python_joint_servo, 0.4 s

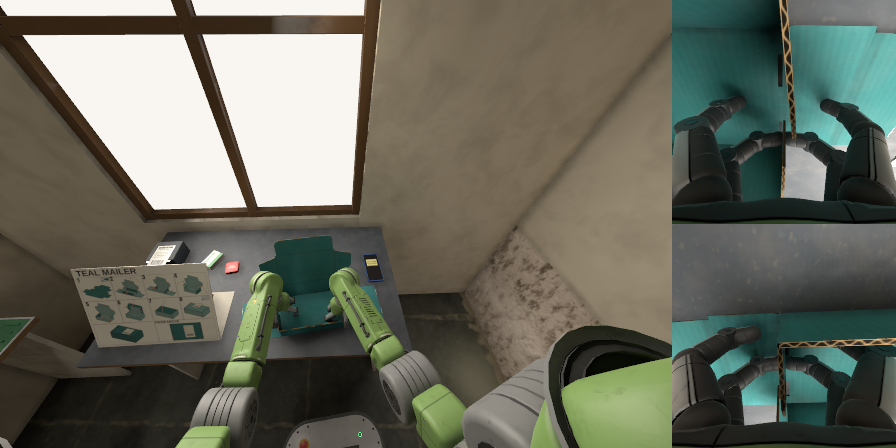R joints -16 -11 51 42 30 -99 -44, 465 -88 5, 0 0 -100, 0 100 0, 44, tips 19 -30 130, 18 30 130, -18 7 129, -18 -7 129. L joints -8 -7 40 55 29 -97 -53, 512 144 19, 13 0 -99, 0 100 0, 81, tips 17 48 145, 18 -50 146, -18 -7 129, -18 8 129. Torso joints 798. Base. Camera 110 -11 868, 70 -10 -70, -14 -99 0
right.servo_j([-0.276, -0.194, 0.887, 0.741, 0.529, -1.723, -0.769])
right.gripper.move(0.044)
right.move_thumb(0.019, -0.030, 0.130)
right.move_index(0.018, 0.030, 0.130)
right.move_middle(-0.018, 0.007, 0.129)
right.move_ring(-0.018, -0.007, 0.129)
left.servo_j([-0.132, -0.124, 0.692, 0.968, 0.498, -1.686, -0.924])
left.gripper.move(0.081)
left.move_thumb(0.017, 0.048, 0.145)
left.move_index(0.018, -0.050, 0.146)
left.move_middle(-0.018, -0.007, 0.129)
left.move_ring(-0.018, 0.008, 0.129)
torso.move(0.798)
base.move(0.000, 0.000, 0.000)

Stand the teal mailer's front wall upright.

right.servo_j([-0.279, -0.193, 0.883, 0.740, 0.526, -1.715, -0.770])
right.move_index(0.018, 0.030, 0.131)
right.move_middle(-0.018, 0.000, 0.126)
right.move_ring(-0.018, 0.000, 0.126)
left.servo_j([-0.122, -0.002, 0.703, 0.809, 0.607, -1.887, -0.842])
left.gripper.move(0.104)
left.move_thumb(0.020, 0.062, 0.143)
left.move_index(0.018, -0.060, 0.146)
left.move_middle(-0.018, 0.000, 0.126)
left.move_ring(-0.018, 0.001, 0.126)
